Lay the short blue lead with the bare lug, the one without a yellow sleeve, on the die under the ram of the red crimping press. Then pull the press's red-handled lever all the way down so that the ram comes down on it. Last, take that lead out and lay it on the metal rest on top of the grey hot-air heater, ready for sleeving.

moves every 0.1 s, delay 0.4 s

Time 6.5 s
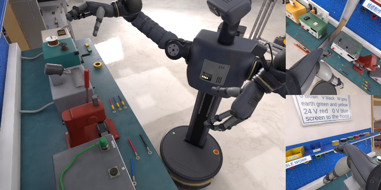C543 R443572424445549432417456535096t515488623i521606624m504606625r487607622l472604602e483595520 L553604348444566550529459586096t515512623i521394624m504394625r487393622l472396602e651612340

hold
Rm500498500
Ri498500500m500481499r500489501l500498501
Ri496500500m500456485r500458494l502476507
Ri495500500m502445462r502437467l506446496
Rm502459456r503449447l507439468
Ri498500500m502482469r502476457l505461455
Rl501489465
Rm500499494l500501483
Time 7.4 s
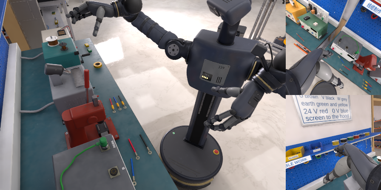C543 R443572424445549432417456535086t515488623i518605624m504572617r487577620l473589608e483595520 L553604348444566550529459586096t515512623i521394624m504394625r487393622l472396602e651612340

Rt500501500i500499500m500500495r500501495
R502504498500498500500t500509501i500491501
R504511496500495500500t500513501i500489501
R507521493500491500500t500514499i499485495
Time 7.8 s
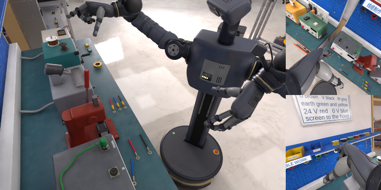C543 R443572424445549432417456535072t515488623i516605624m506544579r490539571l478538564e483595520 L553604348444566550529459586096t515512623i521394624m504394625r487393622l472396602e651612340

R511532490499487501500t500512493i500486489
R512537488499486501500t500513486i501486483
R513536486500486501500t500511485i501489488
R514535485501486501500t501512489i501490494e482582463
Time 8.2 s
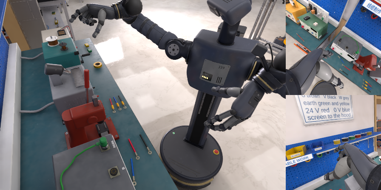C543 R445575423449549429416456531056t515498624i516595625m506544574r490540567l478539560e482598520 L553604347444566550529459586096t515512623i521394624m504394625r487393622l472396602e651612340

R515539485501485501500t501512495i501490499e495582465
R515545485501484502500t501509498i501489500e509580474
R516548487501484502500t501510499i500495500e520572483
R516548487502486502500t501504500i500499500e525561492
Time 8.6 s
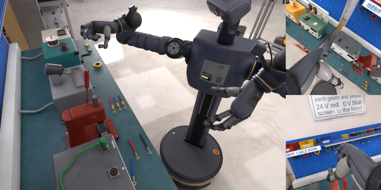C543 R451590417464547420412455513031t516514610i516576608m506544574r490540567l478539560e472626514 L553604348444566550529459586096t515512623i521394624m504394625r487393622l472396602e651612340

R516548487503487502500t500499499i501496498m500500499r500500499l501500499e529551499
R515549488503488501500t500496500i501497500m500500501e532543505
R514549490504490501500t500501500i500498500
R513550493505491501500m500500501
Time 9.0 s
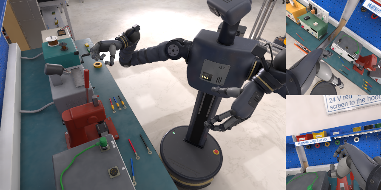C543 R458609410482548414412452492013t517527607i517566608m506544574r490540567l478539560e475660502 L553604347444566550529459586096t515512623i521394624m504394625r487393622l472396602e651612340

R511551497506493501500t501505500
R509551500506495501500t500504498i501494498m500500498
R509550497507496500500t500502500i500499500m500500499
R511550492508498499500i500501500
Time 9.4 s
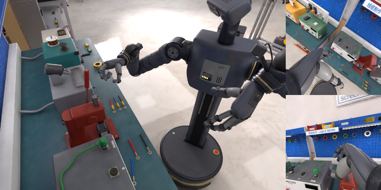C543 R465631406494553415416451475013t517526607i518564608m506543575r490540566l479539559e488679503 L553604347444566550529459586096t515512623i521394624m504394625r487393622l472396602e651612340

R513548485509500499500m500500501
R515545479509502498500
R517543475510504498500
R518542473511505497500
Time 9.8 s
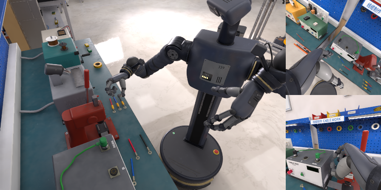C543 R469653405500561420419454465007t517531606i518562607m506543573r490540566l479539559e503689510 L553604348444566550529459586096t515512623i521394624m504394625r487393622l472396602e651612340

R518541472512506496500
R518540471512507495500e512516461
R518539469512509495500e514515456
R518538468512510495500
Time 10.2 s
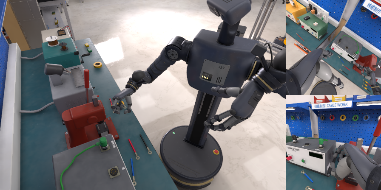C543 R476673396499571430416461462009t517530607i518564608m506543574r490540566l479539559e510696505 L553604348444566550529459586096t515512623i521394624m504394625r487393622l472396602e651612340

R519537468513511494500
R519537468513511493500e515505452
R518534469512511493500e503499457
R516531472511510493500e491493463
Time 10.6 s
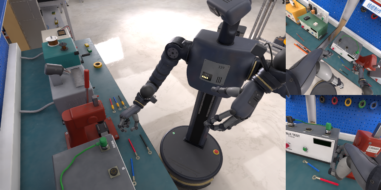C543 R484691383497583444410474466009t517530607i518564608m506543574r490540566l479539559e516703488 L553604348444566550529459586096t515512623i521394624m504394625r487393622l472396602e651612340

R511524478508508494500e487491472
R507516485505506496500e494494480
R504508493503503498500
hold
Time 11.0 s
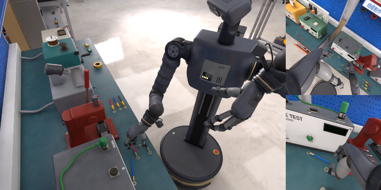C543 R492707370498592460403488478009t517530607i518564608m506543574r490540566l479539559e522705468 L553604347444566550529459586096t515512623i521394624m504394625r487393622l472396602e651612340

hold
hold
hold
hold
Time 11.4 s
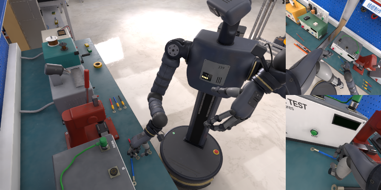C543 R495713365500594467401495485009t517530607i518564608m506543574r490540566l479539559e519703459 L553604347444566550529459586096t515512623i521394624m504394625r487393622l472396602e651612340

R495503499
R489507497
R482512494
R479516493500499500500
R484518495
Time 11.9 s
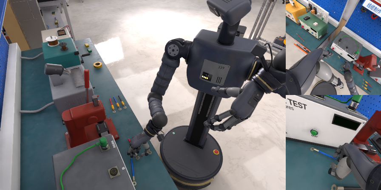C543 R495713365500594467401495485009t517530607i518564608m506543574r490540566l479539559e519703459 L553604347444566550529459586096t515512623i521394624m504394625r487393622l472396602e651612340

R492518498
R497515500
R499511500
hold
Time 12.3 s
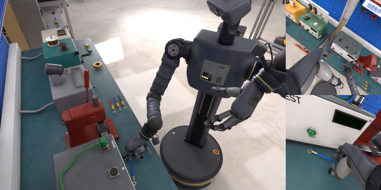C543 R488718363500594467401495484009t517530607i518564608m506543574r490540566l479539559e517702459 L553604348444566550529459586096t515512623i521394624m504394625r487393622l472396602e651612340

R500503500
hold
Rt500499501
Rt500503501i500496500
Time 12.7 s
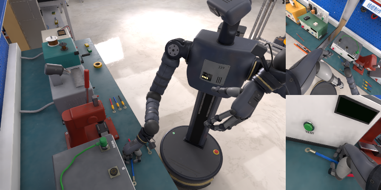C543 R486724362500594467401495484008t517531606i518564608m506543574r490540566l479539559e517703460 L553604348444566550529459586096t515512623i521394624m504394625r487393622l472396602e651612340

Rt500504501i500495500
hold
Ri501495500
Ri501495500
Rt499501500i500495500
Rt499502501i500495500
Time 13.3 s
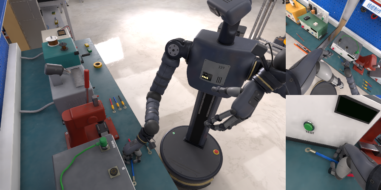C543 R486724362500594467401495484005t518533606i518562608m506543574r490540566l479539559e517703460 L554604348444566550529459586096t515512623i521394624m504394625r487393622l472396602e651612340

Rt499499501i500499500
Rt500501499i501497498m500500499
Rt500502498i501497497m500500498r500501498l500500498
Rt500503499i501495498m500500497r500500497
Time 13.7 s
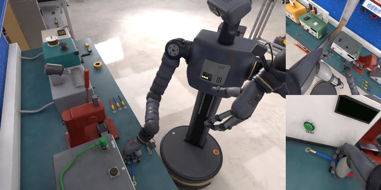C543 R486724362500594467401495484000t518535606i519556608m506543574r490540566l479539559e517703460 L554604348444566550529459586096t515512623i521394624m504394625r487393622l472396602e651612340

Rm500500497r500500497l500500498
Rm500500497r500501497l500501498
Rr500501498
hold
R503499502
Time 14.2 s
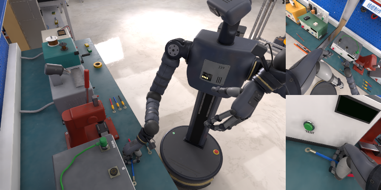C543 R486725362500594467401495484000t518536605i519555607m506543572r490540564l479539558e517703460 L553604348444566550529459586096t515512623i521394624m504394625r487393622l472396602e651612340

R506495503
R509490504t500504498
R512485507t500505498m500501499r500501499l500500499
R514483515500502500500m500501498r500501498l500500498e502502506
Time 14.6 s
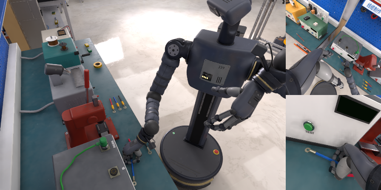C543 R486724362500594467401495484000t518535606i519554608m506543569r490541562l478540556e517703460 L553604348444566550529459586096t515512623i521394624m504394625r487393622l472396602e651612340

R513485523500505500500m500500497r500500497l500501498e503503511
R507491531500509500500i500495498m500500497r500501497l501501498
R502497537500512500500t501506497i501495497m500500497l501501498
R500500539500514500500t501507497i501494497r500501498l500501498
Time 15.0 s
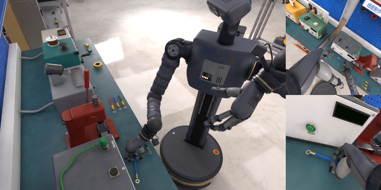C543 R490720365500594467401494484000t518535606i519554608m506544569r490541561l478540555e518703461 L553604347444566550529459586096t515512623i521394624m504394625r487393622l472396602e651612340

R499501539500514500500t501508496i502493496m500501498
R499501539501514500500i501492495r499501498e509503523
R499502540501514500500t501510495i501491494e508502523
R499502539500514500500e510502523
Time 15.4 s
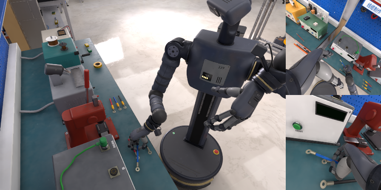C543 R493717379495594467400495499000t518536606i519554608m506544565r490542558l479541552e521705468 L553604347444566550529459586096t515512623i521394624m504394625r487393622l472396602e651612340

R499501539500513500500e520503521
R499501539501513500500m500500499e527503519
R500502539501514500500
R500501538500514500500
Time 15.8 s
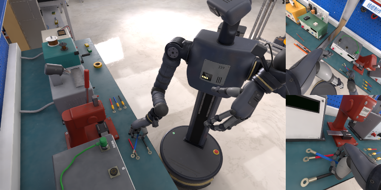C543 R492717396489594469402495519000t518536606i519554608m506545563r489543556l478542551e526707478 L553604347444566550529459586096t515512623i521394624m504394625r487393622l472396602e651612340

R499501538500514500500t501508496i502492496l500500499
R499501534500512500500i502493496
R500501529501510500500t501507497i501494497
R500501522501508500500t500505497i499495497l501500500e505498512
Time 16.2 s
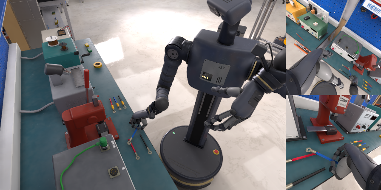C543 R491718413483594472408495539000t518536606i519554608m506545563r489543556l478542551e535708488 L553604347444566550529459586096t515512623i521394624m504394625r487393622l472396602e651612340

R500500515500506500500m500500501r500500501l501500501e502498509
R500500508
Rt501505498i501496498
hold
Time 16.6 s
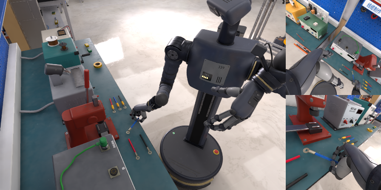C543 R491718427478594475416495554000t518536607i520554609m506545562r489543556l478542551e541707496 L553604348444566550529459586096t515512623i521394624m504394625r487393622l472396602e651612340

hold
R494502497
R488505495500499500500
R486509494
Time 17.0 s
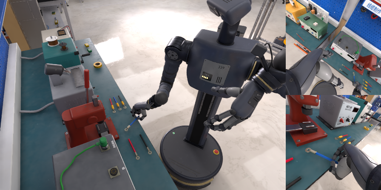C543 R491718430477594476418495557000t518536606i519554609m506545563r490543557l478542551e541706499 L553604348444566550529459586096t515512623i521394624m504394625r487393622l472396602e651612340

R488512495
R493511497
R498509499
hold
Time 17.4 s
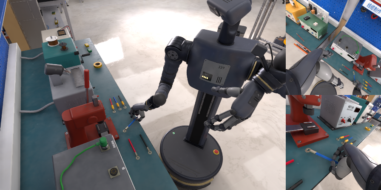C543 R488719429478594476417495556000t518536607i519554609m506545563r490543557l478542551e540706498 L553604348444566550529459586096t515512623i521394624m504394625r487393622l472396602e651612340

R500502500
hold
hold
Rt500504498i500497498m500500501
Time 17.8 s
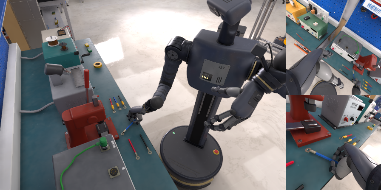C543 R485724427478594476417495556000t518536607i519554609m506545563r490543557l478542552e540707498 L553604347444566550529459586096t515512623i521394624m504394625r487393622l472396602e651612340

Rt500501499i500499499m500500501
Rt500499500i500501500m500500499
Rt500498500i500502500m500500499
Rt500496501i500503500
Rt500495501i500504500
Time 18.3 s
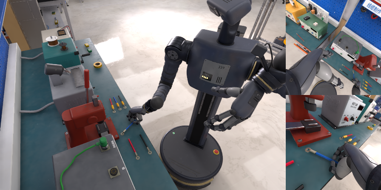C543 R485724427478594476417495556000t518536607i519554609m506545563r490543557l478542551e540706498 L553604348444566550529459586096t515512623i521394624m504394625r487393622l472396602e651612340

R500499500t500494500i499508500m500499505r500500503l500498503
Rt500496499i499507499m500500506r500498506l500499503
Rt499499499m500500506r500499504l501498505
Rm500500506r501497504l500500503
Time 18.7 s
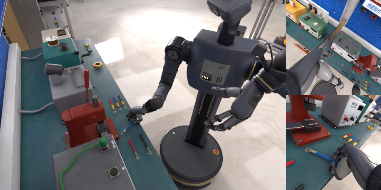C543 R485724427478594476417495556002t518534607i519556609m506545563r490543557l478542552e540706498 L553604348444566550529459586096t515512623i521394624m504394625r487393622l472396602e651612340

Rm500499505r500498504
Rr500499503l500500502
R500499501m500500502r500500502
R501494501
